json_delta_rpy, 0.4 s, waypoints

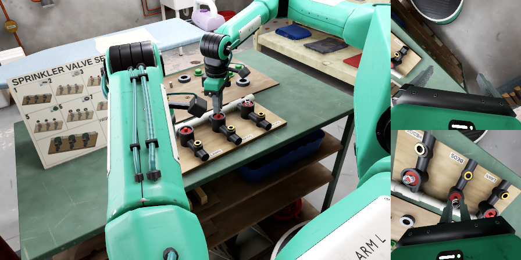R 523 -135 106, 1 0 -100, 0 100 0, 18. L 500 286 240, 0 0 -100, 0 100 0, 110. Base. Camera 255 620 629, 34 -72 -61, -93 -37 -8

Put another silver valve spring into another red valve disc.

{"right": {"position": {"x": 0.2, "y": -0.2, "z": -7.9}, "grip": 0.09}, "left": {"position": {"x": -0.1, "y": 0.0, "z": 0.0}, "rotation": {"roll": 0.0, "pitch": -0.1, "yaw": 0.0}}}
